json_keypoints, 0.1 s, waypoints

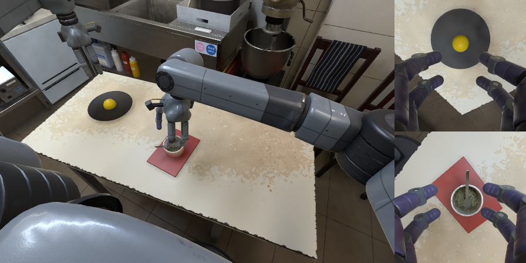R 435 312 141, -21 19 -96, 64 77 1, 69, tips 22 -44 175, 22 44 174, -22 44 174, -22 -45 174. L 540 751 220, 0 0 -100, -50 -87 0, 56, tips 22 38 176, 22 -38 176, -22 -38 176, -22 38 176. Camera 117 35 675, 55 28 -78, 46 -89 0
{"right": {"points": [460.8, 290.0, 256.1, 406.8, 278.1, 140.8, 463.5, 346.4, 141.3], "thumb": [22.0, -43.5, 174.9], "index": [22.1, 44.5, 174.4], "middle": [-22.1, 44.4, 174.4], "ring": [-22.1, -44.6, 174.5]}, "left": {"points": [540.7, 751.0, 339.6, 521.3, 718.1, 219.6, 559.2, 784.0, 219.5], "thumb": [22.4, 37.6, 175.6], "index": [22.1, -37.7, 176.2], "middle": [-22.1, -38.1, 176.2], "ring": [-22.1, 37.8, 176.0]}}

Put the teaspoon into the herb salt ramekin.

{"right": {"points": [447.1, 286.4, 272.6, 399.9, 266.1, 155.0, 457.9, 336.0, 154.8], "thumb": [22.0, -45.0, 174.6], "index": [22.1, 44.4, 174.6], "middle": [-22.1, 44.2, 174.6], "ring": [-22.1, -44.5, 174.7]}, "left": {"points": [540.0, 750.1, 339.0, 521.4, 717.8, 218.8, 559.2, 783.4, 219.2], "thumb": [22.4, 38.1, 175.5], "index": [22.1, -37.3, 176.2], "middle": [-22.1, -38.4, 176.1], "ring": [-22.1, 37.5, 176.0]}}
